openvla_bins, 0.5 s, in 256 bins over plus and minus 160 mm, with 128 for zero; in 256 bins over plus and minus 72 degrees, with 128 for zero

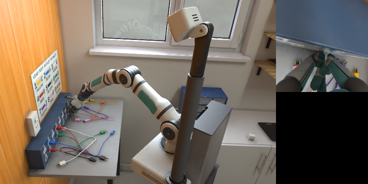R -481 132 1576, -62 61 49, 51 -15 84, 22, tips 0 24 109, -22 9 81, 14 20 146, 4 -8 129, -23 -8 147. Base. Camera 944, 5 -88 -48

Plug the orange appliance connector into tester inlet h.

147 136 131 102 143 133 46 128 128 128 128 128 128 128 128 128 128 128 128 128 128 128 128 128 128
